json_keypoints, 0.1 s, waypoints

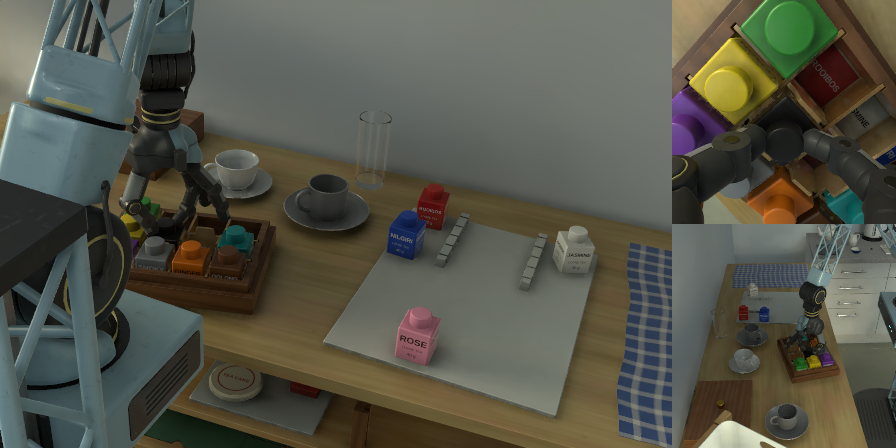R 521 166 93, 0 1 -100, 88 -47 -1, 26, tips 0 -25 175, 30 95 176, 0 24 177, -30 95 176. Base. Camera -494 -529 849, 79 31 -53, 40 -91 7
{"arm": {"points": [521.4, 165.5, 213.0, 500.8, 176.9, 93.2, 541.1, 155.4, 92.9], "thumb": [0.0, -25.2, 175.4], "index": [30.3, 95.1, 176.3], "middle": [0.0, 23.8, 177.5], "ring": [-30.3, 95.1, 175.9]}, "base": [0.0, 0.0, 0.000]}

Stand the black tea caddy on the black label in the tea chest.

{"arm": {"points": [521.0, 166.4, 212.9, 498.9, 177.5, 92.9, 543.0, 154.5, 92.9], "thumb": [0.0, -27.1, 175.2], "index": [30.3, 94.7, 176.5], "middle": [0.0, 25.1, 177.5], "ring": [-30.3, 94.8, 176.1]}}
